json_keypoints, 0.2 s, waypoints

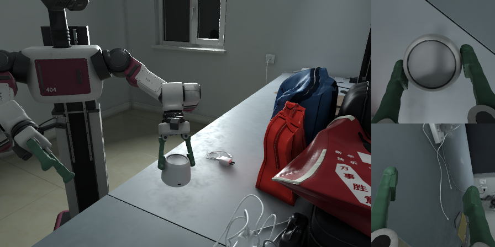R 606 43 943, 67 58 -47, 66 -18 73, 100. L 515 346 873, 41 -2 -91, 9 -99 6, 79. Camera 1240 195 1291, -90 22 -36, 24 97 1
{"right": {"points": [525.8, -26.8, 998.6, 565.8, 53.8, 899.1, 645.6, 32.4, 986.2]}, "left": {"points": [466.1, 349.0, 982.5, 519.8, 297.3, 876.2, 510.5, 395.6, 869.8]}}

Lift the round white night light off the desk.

{"right": {"points": [516.9, -31.7, 983.5, 564.6, 57.1, 895.0, 641.4, 17.9, 978.4]}, "left": {"points": [484.6, 316.3, 992.0, 542.5, 269.7, 887.6, 522.0, 356.2, 876.2]}}
